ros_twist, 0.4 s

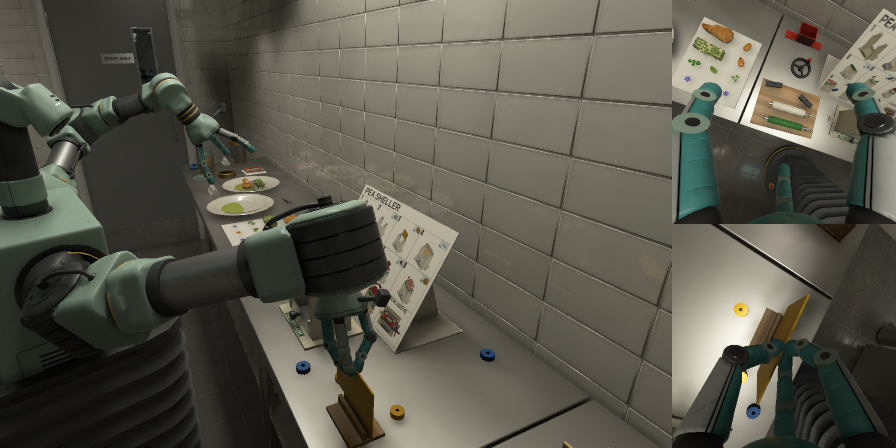R 393 -363 124, -12 -41 -91, -96 28 0, 0, tips 0 -8 145, 4 4 146, -5 4 144. L 526 329 347, 56 -11 -82, 49 -76 44, 142, tips 0 82 147, 71 -41 147, -71 -41 147. Base. Camera 9 -805 618, 58 73 -37, 78 -63 -2

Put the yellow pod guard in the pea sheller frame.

right_twist: {linear: {x: 0.069, y: -0.036, z: 0.088}, angular: {x: 0.35, y: 0.21, z: 0.94}}
right_gripper: {position: 0.047}
right_thumb: {thumb_x: 0.000, thumb_y: 0.000, thumb_z: 0.000}
right_index: {index_x: 0.000, index_y: 0.000, index_z: 0.000}
right_middle: {middle_x: 0.000, middle_y: 0.000, middle_z: 0.000}
left_twist: {linear: {x: 0.000, y: 0.000, z: 0.000}, angular: {x: 0.00, y: 0.00, z: 0.00}}
left_gripper: {position: 0.142}
left_thumb: {thumb_x: 0.000, thumb_y: 0.000, thumb_z: 0.000}
left_index: {index_x: 0.000, index_y: 0.000, index_z: 0.000}
left_middle: {middle_x: 0.000, middle_y: 0.000, middle_z: 0.000}
cmd_vel: {linear: {x: 0.000, y: 0.000}, angular: {z: 0.000}}
